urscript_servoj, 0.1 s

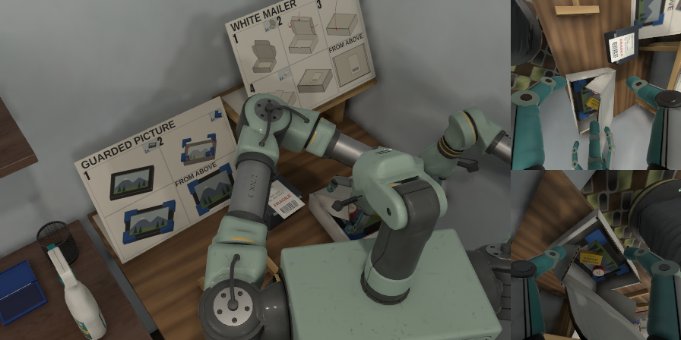R joints 59 59 -59 104 -129 98 55, 493 -305 1011, 13 24 -96, -72 69 8, 108, tips 0 -58 147, 47 27 147, -67 30 144. L joints 101 -11 -100 110 -142 120 128, 389 -91 1098, 43 18 -88, 56 71 42, 98, tips 0 58 147, 50 -29 147, -47 -30 147. Torso joints 488. Base. Camera -323 228 2056, 66 -9 -75, -14 -99 0
servoj([1.0213, 1.0269, -1.0346, 1.8182, -2.2490, 1.7129, 0.9525]) # right
rq_move(62) # right
set_thumb([0.000, -0.058, 0.147]) # right
set_index([0.047, 0.027, 0.147]) # right
set_middle([-0.067, 0.030, 0.144]) # right
servoj([1.7659, -0.1885, -1.7457, 1.9218, -2.4742, 2.0957, 2.2341]) # left
rq_move(79) # left
set_thumb([0.000, 0.058, 0.147]) # left
set_index([0.050, -0.029, 0.147]) # left
set_middle([-0.047, -0.030, 0.147]) # left
set_torso([0.488])
set_base([0.000, 0.000, 0.0000])

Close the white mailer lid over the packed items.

servoj([1.1449, 0.9770, -1.1689, 1.8459, -2.4067, 1.8820, 0.9682]) # right
rq_move(56) # right
set_thumb([0.000, -0.063, 0.147]) # right
set_index([0.052, 0.030, 0.147]) # right
set_middle([-0.063, 0.031, 0.146]) # right
servoj([1.7817, -0.1204, -1.7012, 1.7041, -2.3958, 1.9448, 1.9392]) # left
rq_move(73) # left
set_index([0.050, -0.028, 0.147]) # left
set_middle([-0.055, -0.025, 0.146]) # left
set_base([0.000, 0.000, -0.0004])
